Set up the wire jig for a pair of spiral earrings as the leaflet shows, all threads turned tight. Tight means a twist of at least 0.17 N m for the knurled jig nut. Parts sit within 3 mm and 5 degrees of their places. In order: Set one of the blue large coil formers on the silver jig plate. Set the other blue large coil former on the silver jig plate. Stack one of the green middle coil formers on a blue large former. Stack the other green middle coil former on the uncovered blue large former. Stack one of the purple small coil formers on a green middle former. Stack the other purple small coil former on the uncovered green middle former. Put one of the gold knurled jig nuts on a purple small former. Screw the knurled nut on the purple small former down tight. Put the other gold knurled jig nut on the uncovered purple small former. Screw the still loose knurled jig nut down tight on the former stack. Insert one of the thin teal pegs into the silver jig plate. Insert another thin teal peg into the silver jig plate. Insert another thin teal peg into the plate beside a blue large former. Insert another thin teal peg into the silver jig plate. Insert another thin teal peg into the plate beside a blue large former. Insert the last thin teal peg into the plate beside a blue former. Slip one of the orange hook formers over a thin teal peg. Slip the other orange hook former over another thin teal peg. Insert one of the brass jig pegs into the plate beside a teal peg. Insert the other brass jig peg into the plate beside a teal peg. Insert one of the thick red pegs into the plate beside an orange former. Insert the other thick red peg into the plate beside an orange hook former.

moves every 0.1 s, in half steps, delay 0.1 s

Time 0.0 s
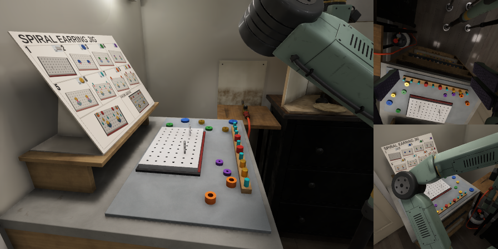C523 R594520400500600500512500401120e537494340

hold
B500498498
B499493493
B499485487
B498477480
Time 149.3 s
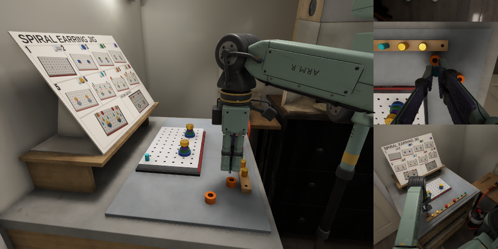C523 R521569355501600500486500401009e586522298

R410498545
R411502543
R417504544
R427508538
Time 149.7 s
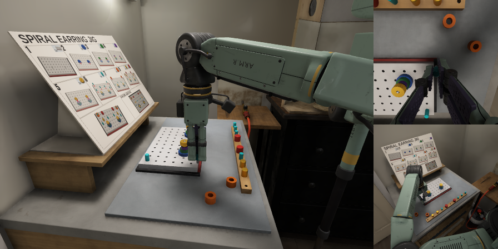C523 R503569365501600500486500401009e567521307

R441510529
R460514521
R476514512
R488510505
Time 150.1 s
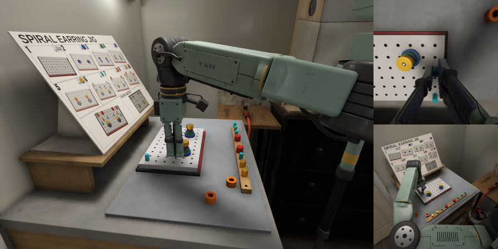C523 R492571371501600500486500401009e559522313

hold
hold
hold
R500502500
R500506500
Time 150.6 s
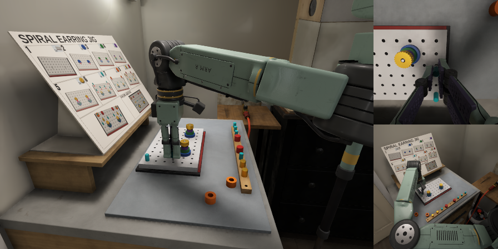C523 R491572371500600500486500401009e559523313

R500510500
R500510500
R500512500
R500514500
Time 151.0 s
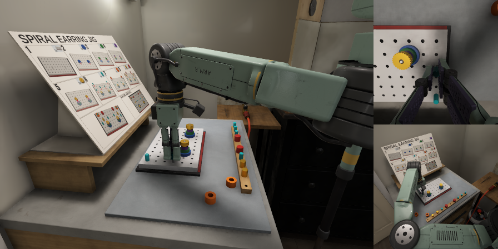C523 R491574371500600500486500401009e559524313

R499514498
R499510498
hold
R500502500
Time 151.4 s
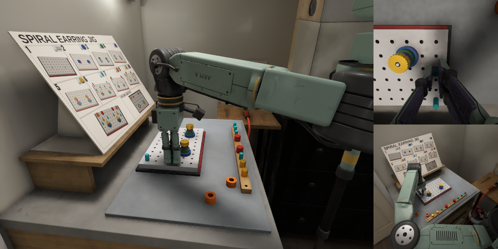C523 R491576371500600500486500401009e559525313

hold
hold
R500502500500500500512
hold
hold
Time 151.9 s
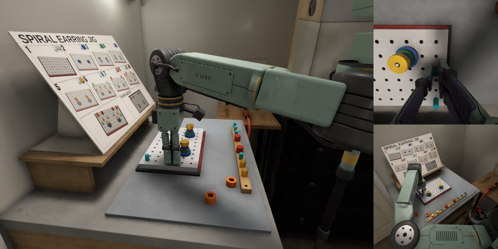C523 R491576371500600500486500401010e559525313

hold
hold
hold
R500494500
R500482500
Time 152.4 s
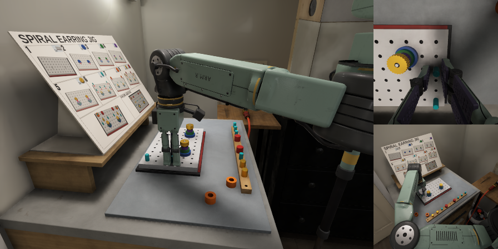C523 R491576371500600500486500401021e559525313

R500468500
R500456500
R514448501500500500497
R541444505
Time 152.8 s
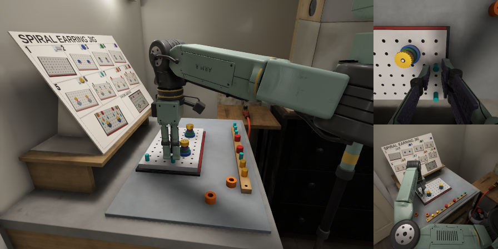C523 R491570371500600500486500401021e559522313

R570454509e539468481
R593474514e549478472
R604494515e554490468
R607506515e554498468
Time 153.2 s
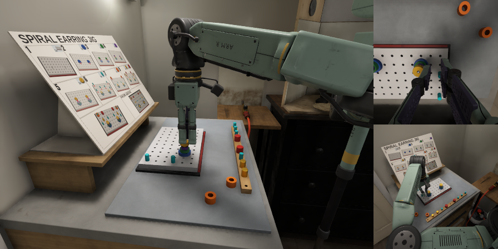C523 R507561373499600500486500401018e569516308

R607516515e554500471
R604524515
R593528514
R574530511
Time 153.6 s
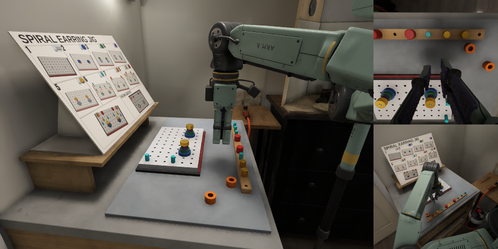C523 R529564376499600500486500401018e580516302

R555532509
R534530506
R517522501
hold
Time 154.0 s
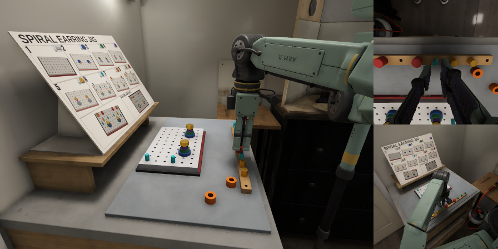C523 R539571378500600500486500401018e584519299

hold
hold
R501522502
R501540502
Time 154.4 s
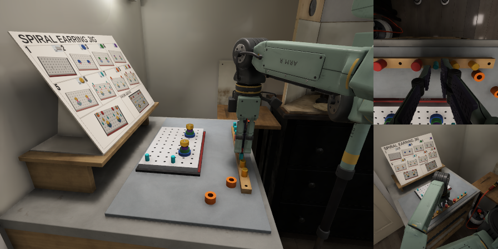C523 R540571378500600500486500401018e584519299

R500536500
R497520500
R500508500
hold
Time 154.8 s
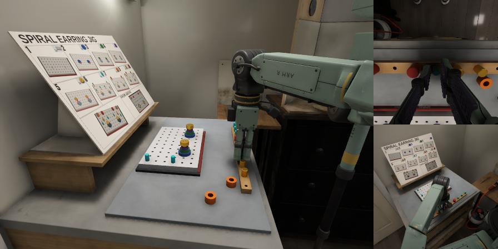C523 R540578378500600500486500401018e583523299

hold
R500500500500500500482
hold
hold
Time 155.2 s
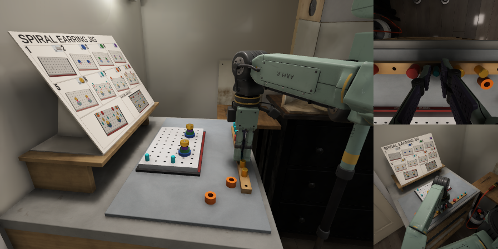C523 R540578378500600500486500401013e583523299

hold
hold
hold
hold
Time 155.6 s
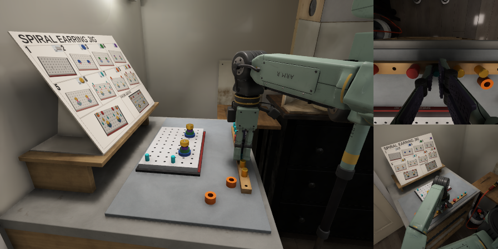C523 R540578378500600500486500401009e583523299

hold
hold
hold
R500476500
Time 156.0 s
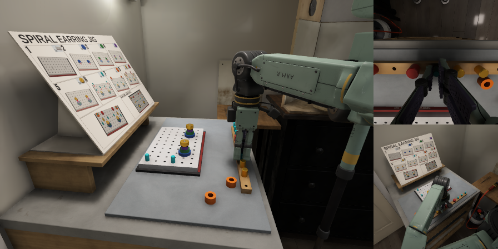C523 R540578378500600500486500401009e583523299

R496454501
R471440506
R443440514
R419450521e443466538
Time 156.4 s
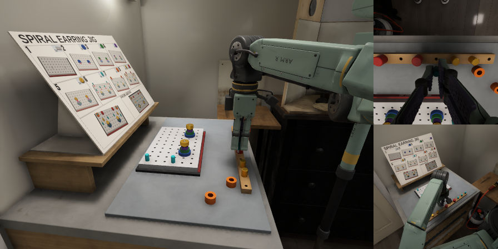C523 R534567379500600500486500401009e579517302

R406464524e435470544
R398476525
R396484525
R397490524
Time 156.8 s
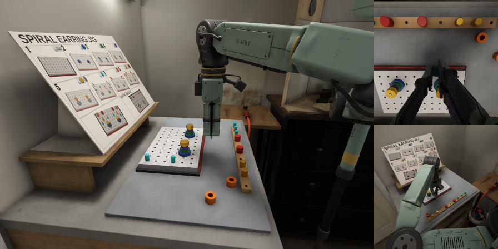C523 R513560385501600500486500401009e564513312

R394496524
R397508524
R404520523
R438538516
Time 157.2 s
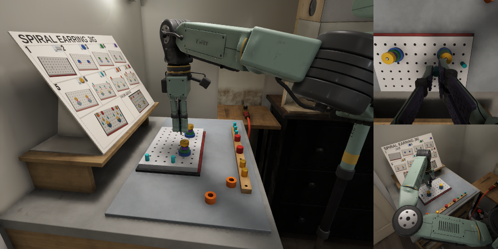C523 R494561389502600500486500401009e553514321

R467554507
R488552502
R497536500
R500516500
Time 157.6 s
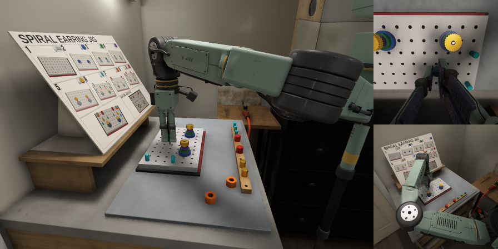C523 R487571391500600500486500401009e548519325

hold
R500502500
hold
hold
R500504500
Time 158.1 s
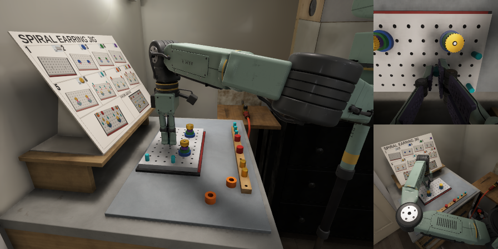C523 R487572391500600500486500401009e548520325

R502506499
R499508498
R499510498
R500514500
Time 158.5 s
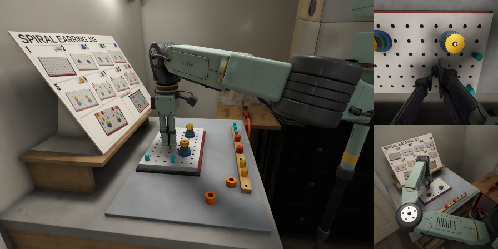C523 R487573391500600500486500401009e548520324

R500516500
R500514500
R500508500
R500506500
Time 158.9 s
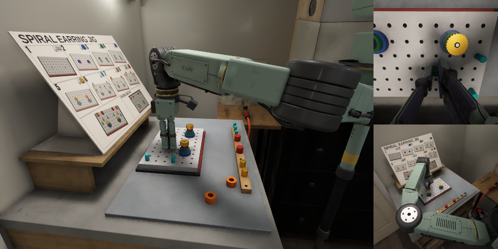C523 R487576391500600500486500401009e548522324

hold
hold
R500502500500500500512
hold
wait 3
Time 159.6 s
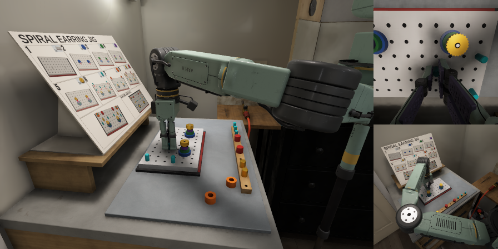C523 R487576391500600500486500401011e548522324

hold
hold
hold
R500490500
R500476500
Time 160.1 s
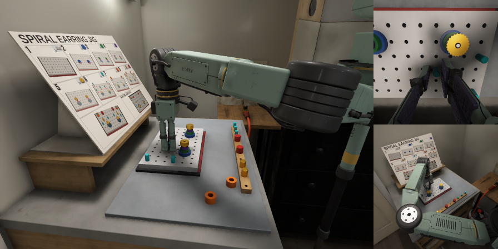C523 R487576391500600500486500401021e548522324

R500458500
R500442500
R516440510500500500505
R546450530
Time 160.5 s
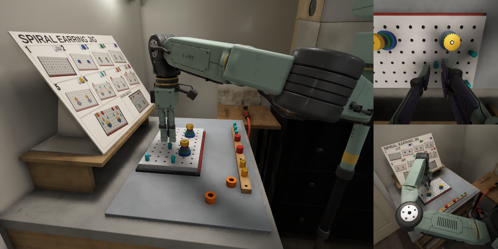C523 R488565391500600500486500401021e549517325

R570468543e514470498
R582482551e513472500
R583492553
R588498554
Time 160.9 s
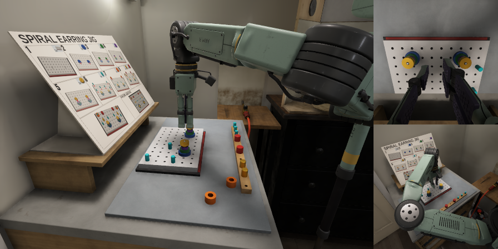C523 R505560402500600500486500401026e551511325

R588504554
R586506553
R585510554
R585514554e475514523
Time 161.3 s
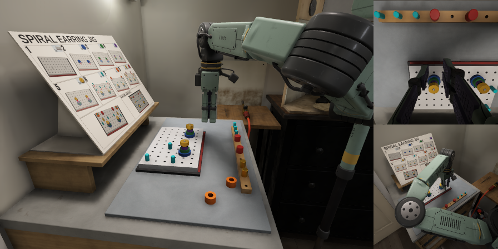C523 R521561412499600500486500401026e551509326

R585518554e469520526
R579520551
R570524543
R556528536
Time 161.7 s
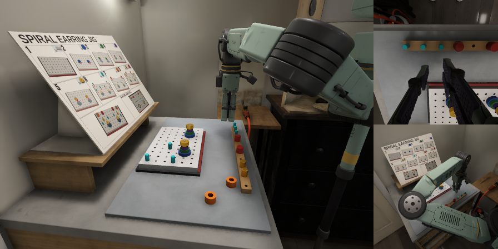C523 R541565424499600500486500401026e546509334

R539530525
R524528513
R511518507
hold
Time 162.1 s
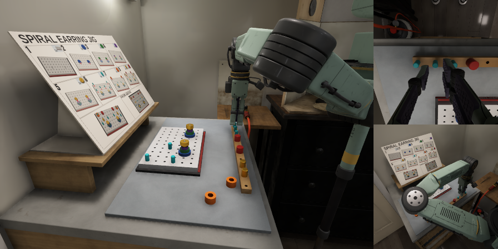C523 R547571427500600500486500401026e543510337

R500502500
hold
hold
R500522500
R500540500
